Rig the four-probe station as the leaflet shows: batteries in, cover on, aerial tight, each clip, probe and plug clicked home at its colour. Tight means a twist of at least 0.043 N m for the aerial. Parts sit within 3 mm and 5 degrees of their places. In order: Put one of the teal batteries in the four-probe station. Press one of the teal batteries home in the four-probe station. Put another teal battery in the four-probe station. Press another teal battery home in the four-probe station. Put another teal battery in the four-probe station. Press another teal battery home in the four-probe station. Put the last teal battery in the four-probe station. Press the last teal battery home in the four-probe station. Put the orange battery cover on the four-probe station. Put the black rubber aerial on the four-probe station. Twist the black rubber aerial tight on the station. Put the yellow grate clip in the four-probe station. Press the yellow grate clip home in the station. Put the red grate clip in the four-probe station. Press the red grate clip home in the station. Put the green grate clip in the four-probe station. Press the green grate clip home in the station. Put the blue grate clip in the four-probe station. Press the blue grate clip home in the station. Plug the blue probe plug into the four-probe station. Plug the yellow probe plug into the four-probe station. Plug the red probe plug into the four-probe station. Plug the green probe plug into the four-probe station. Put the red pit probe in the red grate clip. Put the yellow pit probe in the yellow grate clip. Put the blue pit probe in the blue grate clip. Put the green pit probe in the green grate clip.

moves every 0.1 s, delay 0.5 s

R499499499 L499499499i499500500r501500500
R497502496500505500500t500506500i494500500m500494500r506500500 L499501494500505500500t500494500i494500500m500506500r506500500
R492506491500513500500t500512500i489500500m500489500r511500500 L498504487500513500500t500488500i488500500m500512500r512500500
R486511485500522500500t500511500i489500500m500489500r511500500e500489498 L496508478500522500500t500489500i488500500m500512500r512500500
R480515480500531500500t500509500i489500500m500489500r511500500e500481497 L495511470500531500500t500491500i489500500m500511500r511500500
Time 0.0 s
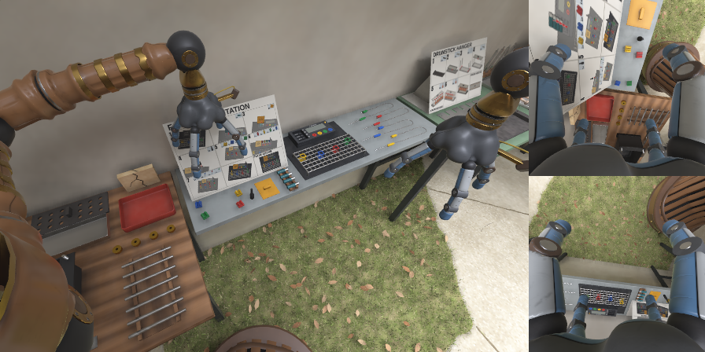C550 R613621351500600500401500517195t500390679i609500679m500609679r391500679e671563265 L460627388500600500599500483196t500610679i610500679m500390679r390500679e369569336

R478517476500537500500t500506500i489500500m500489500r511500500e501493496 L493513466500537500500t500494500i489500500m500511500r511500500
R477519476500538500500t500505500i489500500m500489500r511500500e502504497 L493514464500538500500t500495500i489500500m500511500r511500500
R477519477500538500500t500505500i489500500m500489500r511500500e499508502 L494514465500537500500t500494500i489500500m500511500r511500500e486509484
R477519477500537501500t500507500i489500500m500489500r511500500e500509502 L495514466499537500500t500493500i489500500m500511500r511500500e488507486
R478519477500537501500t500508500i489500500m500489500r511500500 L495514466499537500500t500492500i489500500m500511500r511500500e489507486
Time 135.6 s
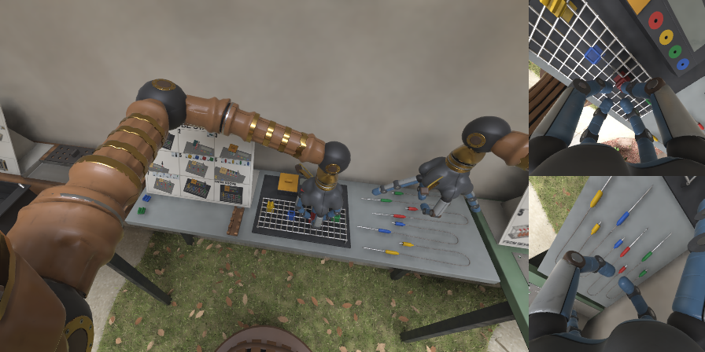C550 R627660356500600500521500598015t500482663i646500658m500518663r354500658e671576262 L545678354500600500516500599028t500524679i524500679m500476679r477500678e446577365

Lt500502503
L498510496t500503503
hold
R496499494 L498507496t500510504i505500500m500495500r495500500
R492499486 L498502498t500511504
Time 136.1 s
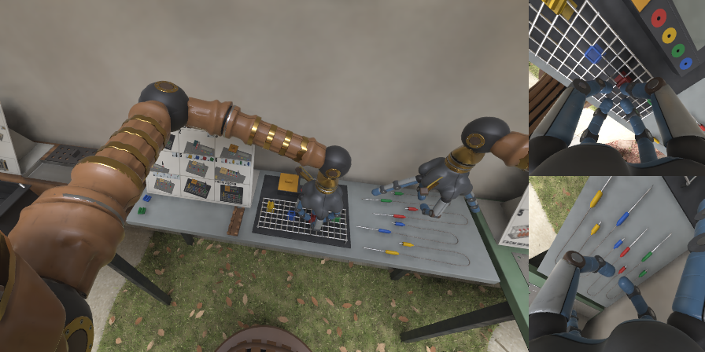C550 R627660357500600500521500598015t500482663i646500658m500518663r354500658e671576263 L545679355500600503516497599026t500522677i524500679m500476679r477500679e446577365

R486499474 L498500500t500512504
R479500463 Lt500512503
R474500455e505500477 L497497501
R471501451 L493491501t500510503e494494501
R472501451499500500500 L484489502t500502501e486490501
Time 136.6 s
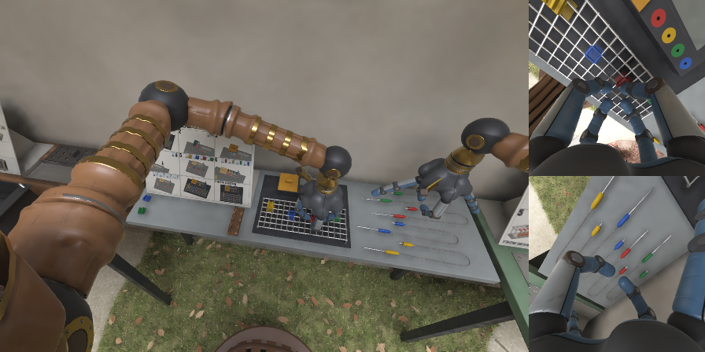C550 R625660354500600500521500598015t500482663i646500658m500518663r354500658e671576261 L545678354500600502516498599031t500524678i527500679m500473678r474500678e446577365

R473500453 L472492501500499499500t500495499
R476500460 L459497502501498499500t500494498
R482500470 L446499503501498500500t500495498e452495495
R489501481 L439500504501497500500e446490492
R495501492 L437501503501497500500e443491488
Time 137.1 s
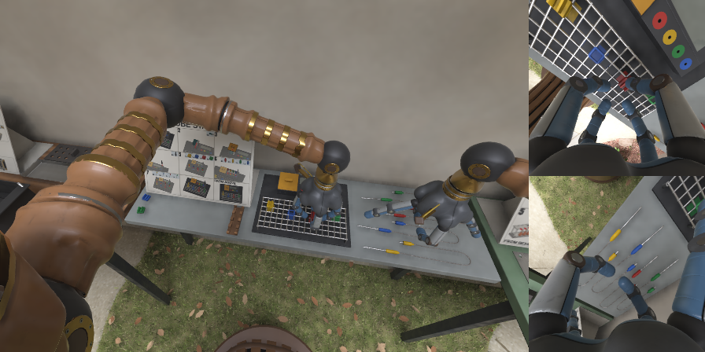C550 R612660330500600501521499598015t500482663i646500658m500518663r354500658e674575247 L542674355500600501516500599045t500536681i529500679m500471679r472500679e442573365

L436501503501498500500e443492484
L437499504500498500500e442489479
R499499499 L436500503500497501500
L436500503501497501500
L436502503501498500500
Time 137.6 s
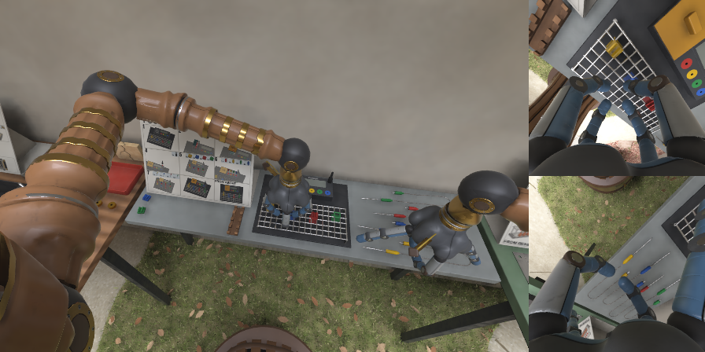C550 R605660317500600500521500598015t500482663i646500658m500518663r354500658e675577240 L514674357501600503512497599038t500529679i529500679m500471679r472500679e415569362

L436500504501498500500e449487465
L436500504501497500500e454484463
L436500503501497500500e457485460
L437499504501497500500e458487457
L437500503501497500500e462485456
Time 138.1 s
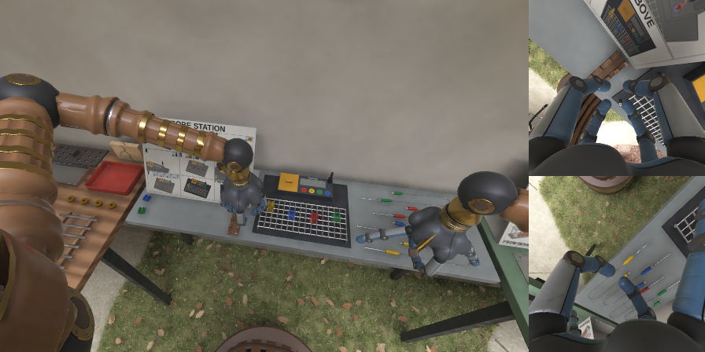C550 R605661317500600500521500598015t500482663i646500658m500518663r354500658e675578240 L479675359501600505507495600038t500529679i529500679m500471679r472500679e382565347

L436500503501497500500
L437500504501498500500
L437500504502498500500
L437500503502497500500
L439500503501497500500e484488463
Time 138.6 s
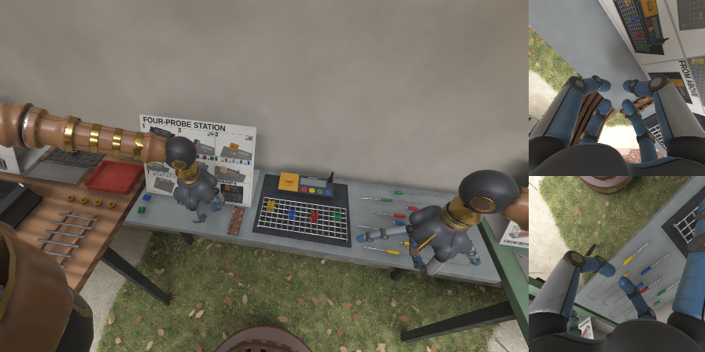C550 R605660317500600500521500598015t500482663i646500658m500518663r354500658e675577240 L444674362502600507502493600038t500529679i529500679m500471679r472500679e357555323

L442500503501497500500
L452500503
L464500502501499501500
L479499501501499501500
L492499499
